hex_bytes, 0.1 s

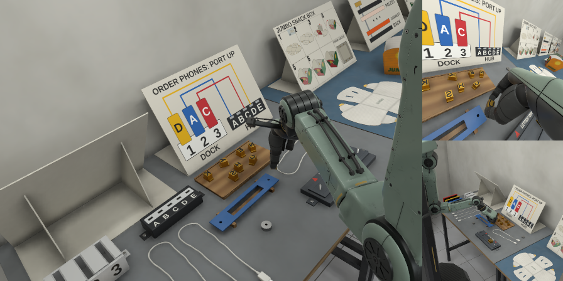R 94 586 738, -21 98 1, 20 4 98, 7, tips 19 37 149, 21 73 151, 8 54 76, -13 51 67. Base. Camera 660, -8 56 83, 99 14 0

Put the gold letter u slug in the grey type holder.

7508147DC83580073AFFF800800800800800800800800800800800800800800800
